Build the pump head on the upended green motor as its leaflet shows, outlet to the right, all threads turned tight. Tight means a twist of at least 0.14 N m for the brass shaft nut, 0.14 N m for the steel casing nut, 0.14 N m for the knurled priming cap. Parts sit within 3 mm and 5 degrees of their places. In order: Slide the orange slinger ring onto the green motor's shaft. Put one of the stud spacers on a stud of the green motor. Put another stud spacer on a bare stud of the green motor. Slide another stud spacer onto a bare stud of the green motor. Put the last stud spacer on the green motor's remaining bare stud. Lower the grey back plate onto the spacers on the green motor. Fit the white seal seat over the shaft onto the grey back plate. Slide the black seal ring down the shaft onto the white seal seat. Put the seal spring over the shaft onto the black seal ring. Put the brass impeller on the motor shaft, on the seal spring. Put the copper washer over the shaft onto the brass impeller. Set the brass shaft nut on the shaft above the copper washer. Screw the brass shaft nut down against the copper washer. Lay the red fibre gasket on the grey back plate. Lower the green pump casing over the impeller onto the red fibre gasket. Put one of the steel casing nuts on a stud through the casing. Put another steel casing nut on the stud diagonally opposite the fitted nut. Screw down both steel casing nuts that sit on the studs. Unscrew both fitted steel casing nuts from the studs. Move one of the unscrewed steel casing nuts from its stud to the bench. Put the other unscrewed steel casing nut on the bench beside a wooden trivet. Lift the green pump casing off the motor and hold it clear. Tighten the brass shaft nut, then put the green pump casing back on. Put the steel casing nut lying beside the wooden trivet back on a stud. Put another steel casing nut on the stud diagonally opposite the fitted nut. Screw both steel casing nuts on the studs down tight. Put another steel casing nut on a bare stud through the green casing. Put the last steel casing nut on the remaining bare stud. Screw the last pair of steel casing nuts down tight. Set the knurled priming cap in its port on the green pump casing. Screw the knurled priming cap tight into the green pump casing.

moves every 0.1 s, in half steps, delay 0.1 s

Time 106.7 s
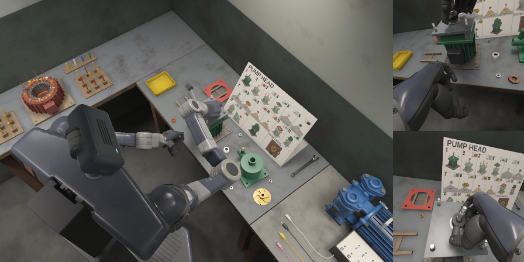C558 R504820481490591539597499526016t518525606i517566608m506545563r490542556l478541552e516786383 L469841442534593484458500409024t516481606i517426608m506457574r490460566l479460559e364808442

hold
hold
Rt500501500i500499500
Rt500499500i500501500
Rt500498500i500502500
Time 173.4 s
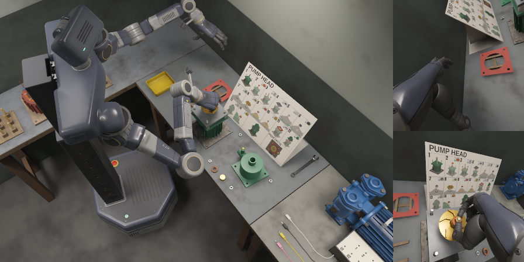C558 R504808480500597526600499500005t516533606i519560609m507545562r490543556l478541551e483784392 L505814578502600502411501546096t515536607i521370607m504370608r487369604l469375583e413787572

Rt500495500i499505499m500499505r500498504l500499504
Rt501497500m500498507l500499503
Rm500498507r500498507l501498505
Rt501500501m500500506r500500504l501500503
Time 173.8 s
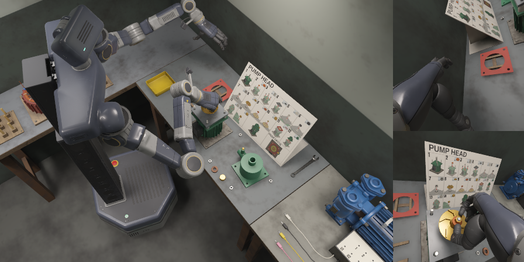C558 R504808480501597526600499500011t517528606i518566608m507543569r490541560l478540555e482784392 L505814578502600502411501546096t515536607i521370607m504370608r487369604l469375583e413787572

R499500497500498500500m500500505r500500504l500500503
R499500497500486500500l500500502
R499498497500472500500i500499500r500500502
R498498499500464500500r500500502l501500501
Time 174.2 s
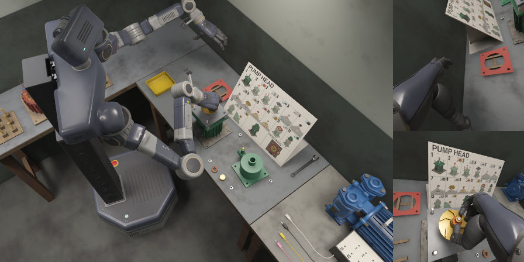C558 R504808480499597526600500507011t517528607i518566608m507543574r490541564l478540558e482784391 L505814578502600502411501546096t515536607i521370607m504370608r487369604l469375583e413787572

R501498498500464500500l501500501
R501498498500464500500r500499501e491490468
R500498500500464500500l500499501
R500498500500464500500
